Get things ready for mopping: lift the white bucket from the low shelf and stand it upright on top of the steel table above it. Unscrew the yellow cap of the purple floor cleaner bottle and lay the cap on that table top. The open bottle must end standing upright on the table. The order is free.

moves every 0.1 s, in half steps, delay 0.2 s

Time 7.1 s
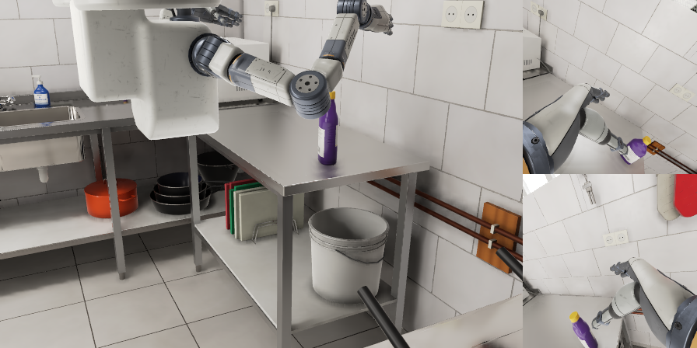C519 R570523611490552585591470529096t515488623i521606624m504606625r487607622l472604602e526551519 L473518715584543466458510410096t515512623i521394624m504394625r487393622l472396602e410567697

hold
R500506500499502504500 L504504501
R503514499496506511500 L508508501500502500500
R505528498491514520500 L516518502499506502500
R508542496487522531500 L525528502499510502500
R509556493483530543500 L533536503499512502500
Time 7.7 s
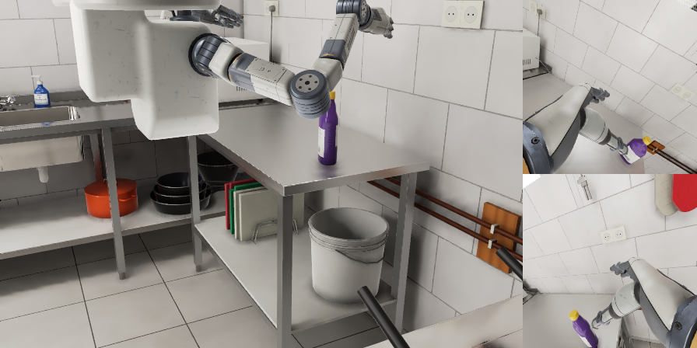C519 R571526610490554583594479525096t515488623i521606624m504606625r487607622l472604602e526550519 L475520715583543464456509411096t515512623i521394624m504394625r487393622l472396602e411568697

R508564490478536550500 L539542503499514502500
R501568485476538551500 L541546504501514503500
R496568482476540551500 L542548502501514503500
R488562479478542550500 L542546502499514502500
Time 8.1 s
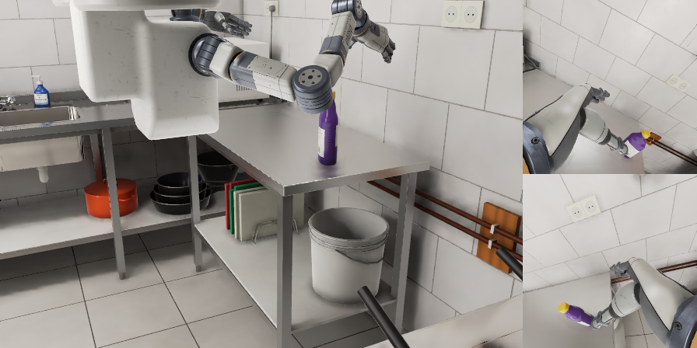C519 R572540608490563577599516500096t515488623i521606624m504606625r487607622l472604602e528548521 L483529716578545455447509416096t515512623i521394624m504394625r487393622l472396602e412572695

R483558477476546549500 L542546502499514502500
R476554472476548549500 L542548500499514502500
R468550472477548547500e515486524 L543548498499514502500
R461542471476548544500e512472515 L541546498502514501500
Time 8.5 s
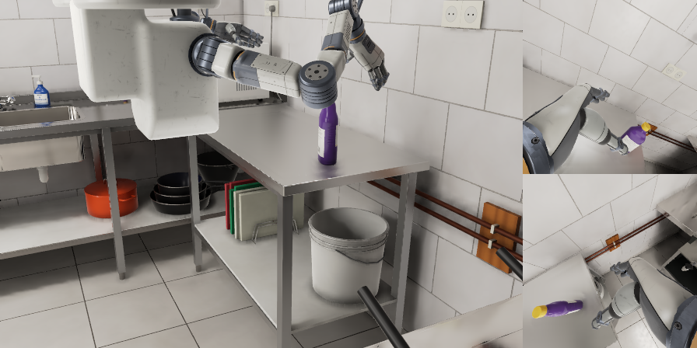C519 R568553602490571570581547463096t515488623i521606624m504606625r487607622l472604602e531546526 L492539716571546447437507422096t515512623i521394624m504394625r487393622l472396602e414575693

R456536474476550544500e510460508 L541546498501514503500
R454528475476552543500e509456510 L542548496499512502500
R450522478478554539500e509460512 L542546496499512502500
R447516483477554536500e508456513 L542546494501512503500e510502501
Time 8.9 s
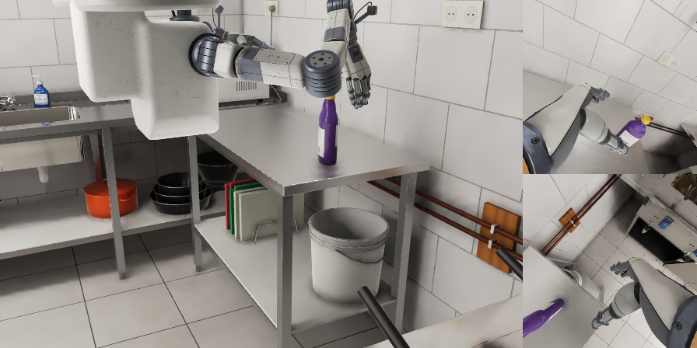C519 R559561596490579560542558430096t515488623i521606624m504606625r487607622l472604602e534539528 L501549715565547440429506430096t515512623i521394624m504394625r487393622l472396602e417577693

R443510488477556536500e505452515 L542546494501512503500e516504502
R442504496479556535500e505454517 L541544493499512502500
R440500502480558533500e505456523 L541546491499512502500
R442496509479560531500e503454522 L542546489499512502500
